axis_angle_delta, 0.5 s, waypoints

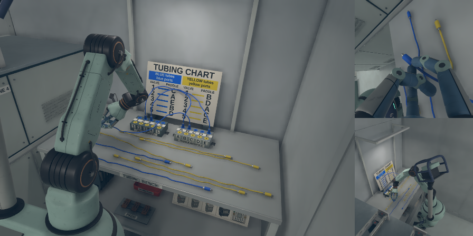R 402 186 106, -24 70 -67, 40 -56 -72, 14, tips 0 28 100, 8 -1 142, -10 1 143. Base. Camera -447 -423 712, 84 22 -49, 28 -96 4

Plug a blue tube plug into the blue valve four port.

position: 3.2 -5.5 14.1; rotation: -0.01 -0.87 0.49 31.0; gripper: 0.0; thumb: 0.0 0.0 0.0; index: -1.4 -0.1 -0.7; middle: 1.4 -0.1 -0.7
base: 0.0 0.0 0.0
